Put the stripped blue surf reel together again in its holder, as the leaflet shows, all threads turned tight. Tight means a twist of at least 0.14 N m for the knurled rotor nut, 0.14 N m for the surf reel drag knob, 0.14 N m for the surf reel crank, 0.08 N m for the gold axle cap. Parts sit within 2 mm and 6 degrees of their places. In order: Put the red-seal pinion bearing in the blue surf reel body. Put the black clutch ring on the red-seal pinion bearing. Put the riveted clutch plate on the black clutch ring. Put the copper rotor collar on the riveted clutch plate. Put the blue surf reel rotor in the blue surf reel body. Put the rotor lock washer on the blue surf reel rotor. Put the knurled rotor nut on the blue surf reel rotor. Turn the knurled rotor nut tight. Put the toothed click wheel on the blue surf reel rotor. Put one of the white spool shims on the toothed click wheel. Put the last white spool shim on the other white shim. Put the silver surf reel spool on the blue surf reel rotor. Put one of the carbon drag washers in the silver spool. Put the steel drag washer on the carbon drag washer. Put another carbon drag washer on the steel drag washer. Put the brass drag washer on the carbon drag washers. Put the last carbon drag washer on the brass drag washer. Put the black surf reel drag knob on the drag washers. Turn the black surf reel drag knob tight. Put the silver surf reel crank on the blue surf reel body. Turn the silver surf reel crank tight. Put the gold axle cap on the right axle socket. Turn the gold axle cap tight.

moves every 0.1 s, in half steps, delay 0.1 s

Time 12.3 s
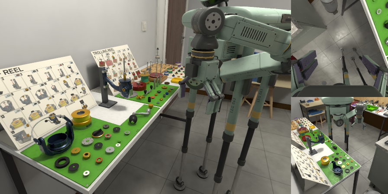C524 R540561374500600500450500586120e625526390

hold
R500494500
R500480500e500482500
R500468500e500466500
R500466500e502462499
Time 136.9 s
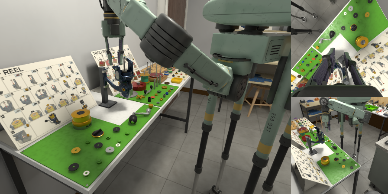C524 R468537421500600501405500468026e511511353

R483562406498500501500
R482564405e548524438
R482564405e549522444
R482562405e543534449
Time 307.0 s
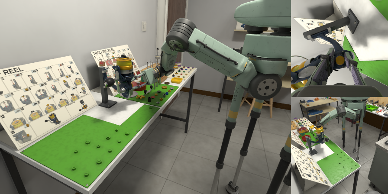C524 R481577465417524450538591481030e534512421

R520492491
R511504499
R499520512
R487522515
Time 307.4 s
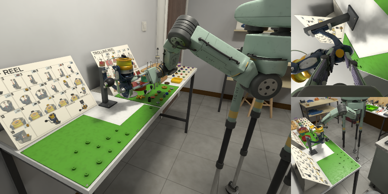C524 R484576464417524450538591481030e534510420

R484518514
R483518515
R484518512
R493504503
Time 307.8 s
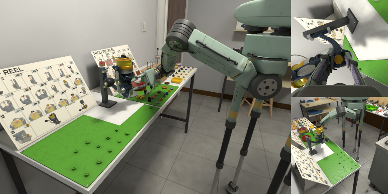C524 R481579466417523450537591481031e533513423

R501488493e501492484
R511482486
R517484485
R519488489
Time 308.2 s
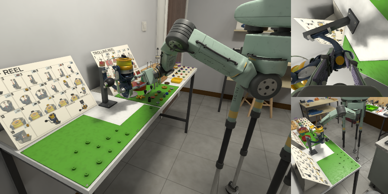C524 R481577465417524450538591481030e533512421

R519492489
R511506499
R499518512
R488520517
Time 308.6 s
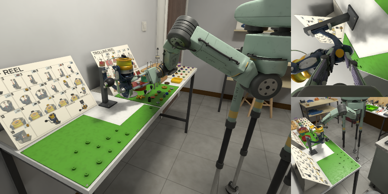C524 R484576464417524450537591481030e534510420

R484518514
R483520515
R481518511
R487504501
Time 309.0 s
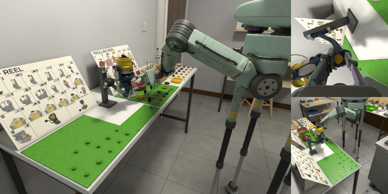C524 R481579466417523450536591481031e533513423

R498490490
R509484485
R517484485
R521488488
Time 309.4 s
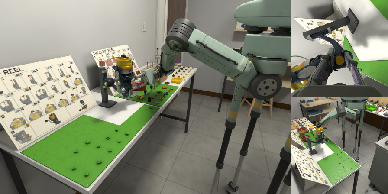C524 R481578465417524450538591481030e533512421

R520492491
R511506499
R499520512
R487520515
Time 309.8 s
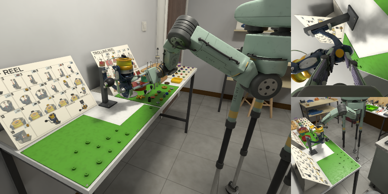C524 R484576464417524450538591481030e534510420

R483518515
R478520515
R478518510
R487504500
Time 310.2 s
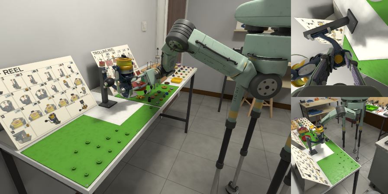C524 R481579467417523449536591481031e533513424

R498490490
R509484485
R517484485
R521486488
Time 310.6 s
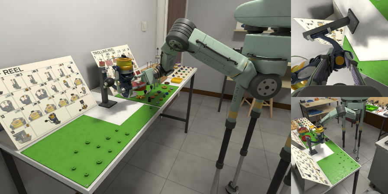C524 R481578465417524450538591481030e534512422

R520492491
R511506499
R499520512e489520510
R488522517e487526515
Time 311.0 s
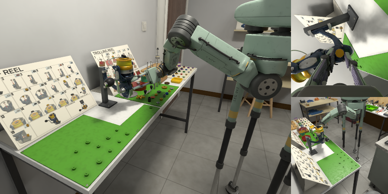C524 R484576464417524450538591481030e535509420

R483520515
R478522515
R480518509
R488504499
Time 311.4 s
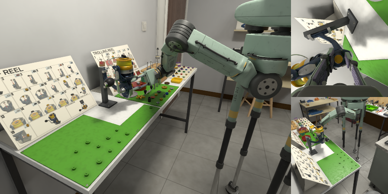C524 R481579467417523450536591481031e533514423

R498490490
R509484485
R516484486
R519488489
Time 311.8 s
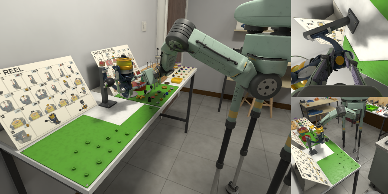C524 R481578465417524450538591481030e533512421

R520492491
R511506499
R498520510
R489522514
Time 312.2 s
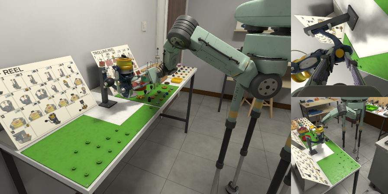C524 R484576464417524450537591481030e534510420

R483520515
R478522515
R479518512
R487504501
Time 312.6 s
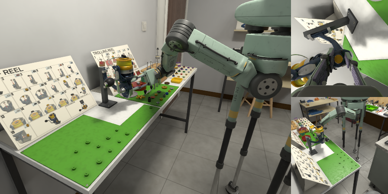C524 R481579467417523450536591481031e533513423

R498490490
R509484485
R517484485
R521488488
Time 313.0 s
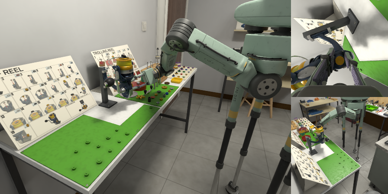C524 R481578465417524450538591481030e534512422

R520492491
R511506499
R500518509
R496516511502498504500
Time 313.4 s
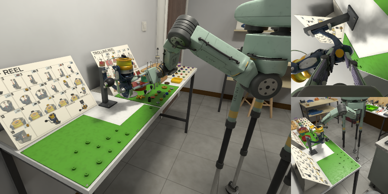C524 R484576464417524450538591481030e534510420

R496510506504500509500
R495508504510502517500
R494508505514502525500
R494506505515502528500
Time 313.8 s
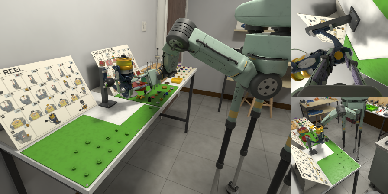C524 R484578465415519450530594485030e533512423

R494506505515502528500
R495504503512500521500
R496502502509500514500
Re503498505
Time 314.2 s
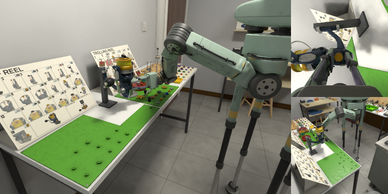C524 R483578466413506452510599494030e532516426

hold
hold
hold
hold
R498500501
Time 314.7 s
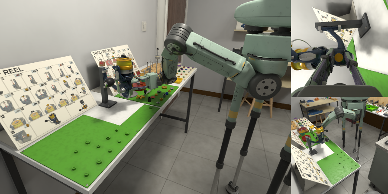C524 R482578466412505452507600496030e532516427

R497498499500500500485
hold
hold
hold
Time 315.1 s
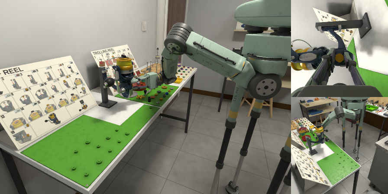C524 R482577466412504452507600496025e532516427

hold
hold
hold
R500502500498500492500
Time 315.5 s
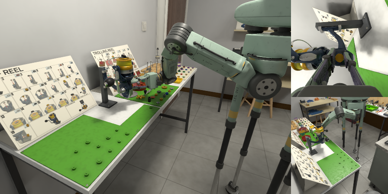C524 R482577466412504452507600496024e532516427

R500502500492500484500
R500502500487500473500
R502502499484500466500
R502502499482500462500
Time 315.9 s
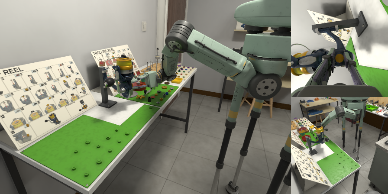C524 R482577466413513452520597490024e533514425

R502502499483500464500
R502502499486500469500
R504502498487500477500
hold
